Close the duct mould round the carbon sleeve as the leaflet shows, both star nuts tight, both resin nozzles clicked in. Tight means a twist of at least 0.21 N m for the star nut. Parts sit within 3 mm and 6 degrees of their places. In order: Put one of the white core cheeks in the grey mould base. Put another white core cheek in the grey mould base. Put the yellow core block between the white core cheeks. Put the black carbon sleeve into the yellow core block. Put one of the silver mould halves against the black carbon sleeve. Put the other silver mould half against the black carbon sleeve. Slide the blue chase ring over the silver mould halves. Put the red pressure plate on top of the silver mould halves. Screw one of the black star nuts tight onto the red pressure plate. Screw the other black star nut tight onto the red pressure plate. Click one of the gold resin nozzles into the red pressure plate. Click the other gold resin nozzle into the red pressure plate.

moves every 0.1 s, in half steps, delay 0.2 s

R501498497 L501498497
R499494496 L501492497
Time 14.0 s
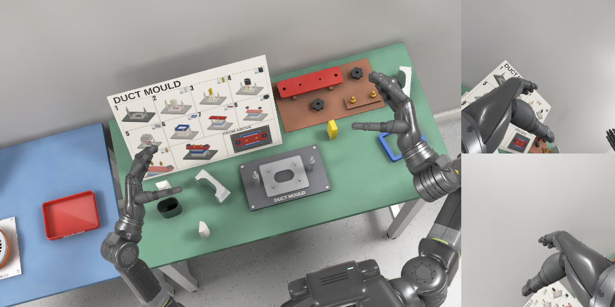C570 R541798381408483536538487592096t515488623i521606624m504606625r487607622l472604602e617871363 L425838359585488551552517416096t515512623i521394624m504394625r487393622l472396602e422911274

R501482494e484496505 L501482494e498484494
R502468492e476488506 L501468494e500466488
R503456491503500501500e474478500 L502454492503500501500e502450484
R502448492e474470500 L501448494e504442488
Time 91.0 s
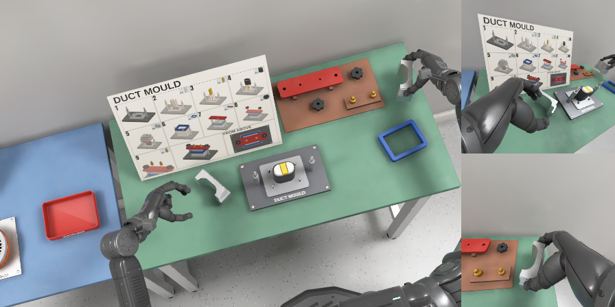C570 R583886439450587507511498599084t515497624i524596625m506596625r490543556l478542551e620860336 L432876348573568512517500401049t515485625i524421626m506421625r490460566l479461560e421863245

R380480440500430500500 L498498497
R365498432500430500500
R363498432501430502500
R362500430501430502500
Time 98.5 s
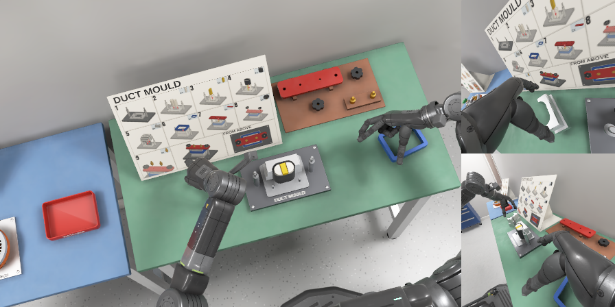C570 R560876382455568443421499561096t515489623i524603625m506605625r490540566l478539560e624867326 L446884367499600501573501432096t515512623i524396625m506395626r490460566l479461560e435856278

R506498498
R503498498498500501500
hold
R499498496500500500500
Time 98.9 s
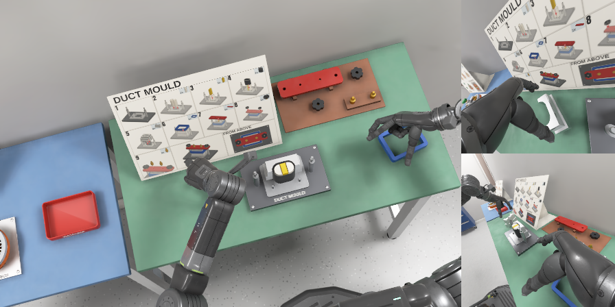C570 R564876382452567444424500565096t515489623i524603625m506605625r490540566l478539560e626867323 L446884368499600501573501432096t515512623i524396625m506395626r490460566l479461560e435856278

hold
R498498497
L501506497
L501520497500498500500
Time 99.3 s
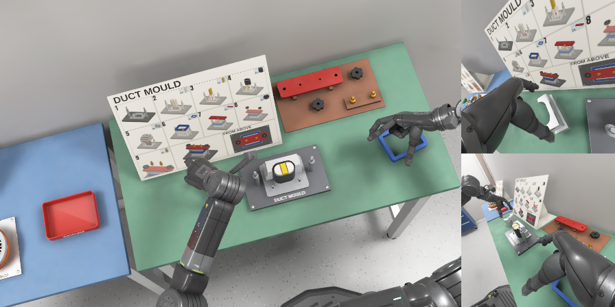C570 R565876382452567444424500565096t515489623i524603625m506605625r490540566l478539560e626867323 L446884368499600501573501432096t515512623i524396625m506395626r490460566l479461560e435856278

L499532498
L498540497
L499540498
L501538497
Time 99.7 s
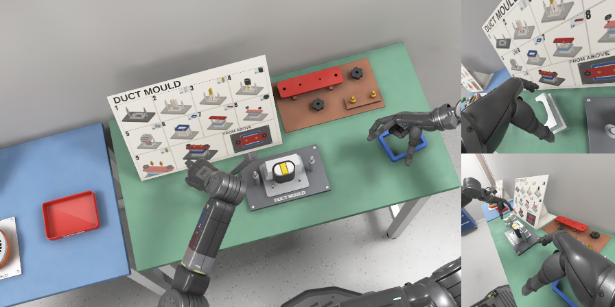C570 R564876382452567444424500565096t515489623i524603625m506605625r490540566l478539560e626867323 L446888368499600501573501432096t515512623i524396625m506395626r490460566l479461560e436857278

L501528497
L501516497
L499506498
hold
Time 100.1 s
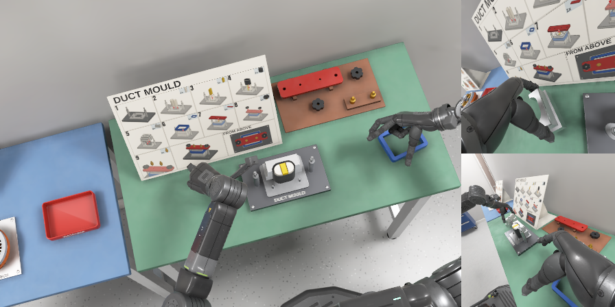C570 R564876382452567444424500565096t515489623i524603625m506605625r490540566l478539560e626867323 L446895368499600501574501432096t515512623i524396625m506395626r490460566l479461560e437860276

Li499499500
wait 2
Lt500498501i500502501m500502500
Lt500496501i500507501m500504500
Lt500495501i500507501
